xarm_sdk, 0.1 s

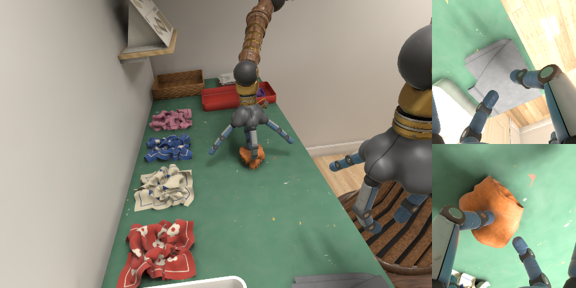R 654 17 57, 0 14 -99, -2 99 14, 50, tips 0 -35 179, 146 0 158, 0 35 179, -146 0 157. L 502 555 238, 0 0 -100, -97 -24 0, 35, tips 0 27 179, 146 0 157, 0 -27 179, -146 0 158. Base. Camera 788 893 644, -1 -85 -52, -99 7 -10
right.set_servo_cartesian([654.3, 17.2, 56.8, 172.1, 0.1, -178.6])
right.set_gripper_position(216)
right.move_thumb(0.0, -34.6, 178.8)
right.move_index(145.6, -0.1, 157.6)
right.move_middle(0.2, 34.7, 178.6)
right.move_ring(-146.1, 0.0, 157.2)
left.set_servo_cartesian([502.3, 555.3, 238.2, 180.0, 0.0, -75.9])
left.set_gripper_position(151)
left.move_thumb(0.0, 27.3, 178.7)
left.move_index(146.2, 0.0, 157.4)
left.move_middle(-0.1, -27.0, 178.6)
left.move_ring(-145.8, 0.2, 157.6)
base.move(0.0, 0.0, 0.0)

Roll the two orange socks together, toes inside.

right.set_servo_cartesian([654.2, 17.3, 67.1, 172.0, 0.0, -178.6])
right.set_gripper_position(218)
right.move_thumb(0.0, -34.7, 178.9)
right.move_index(145.7, -0.1, 157.5)
right.move_middle(0.2, 34.8, 178.6)
right.move_ring(-145.4, 0.0, 157.6)
left.set_servo_cartesian([502.2, 555.5, 238.1, 180.0, 0.0, -75.9])
left.set_gripper_position(152)
left.move_thumb(0.0, 27.5, 178.5)
left.move_index(145.9, 0.0, 157.5)
left.move_middle(-0.4, -27.1, 178.8)
left.move_ring(-145.5, 0.2, 157.6)
base.move(0.1, 0.2, 0.0)
